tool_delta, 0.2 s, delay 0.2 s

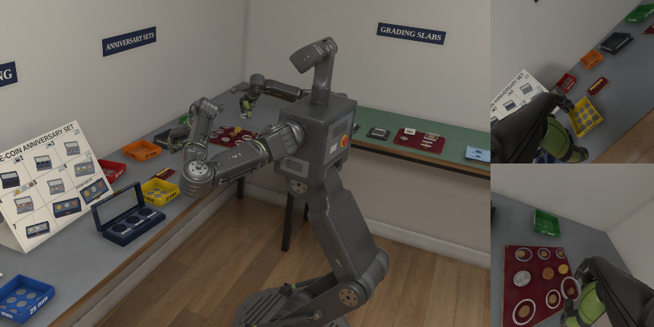R 52 812 2113, 5 100 3, -33 -1 94, 25, tips 17 19 107, 17 73 108, 6 45 63, -10 43 56, -22 42 51. L -168 742 1535, 1 100 0, 82 -1 -57, 77, tips 15 -1 125, 24 -93 125, 6 -93 125, -10 -40 66, -22 -39 60. Base. Camera 944, 3 45 89, 100 -6 0

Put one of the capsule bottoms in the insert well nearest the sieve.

R505495494500500501485t500504499i501494498m500500500r500500500l500500500 L500500500500500500499t500500500i500501500m500500500r500500500l500500500 B500500500
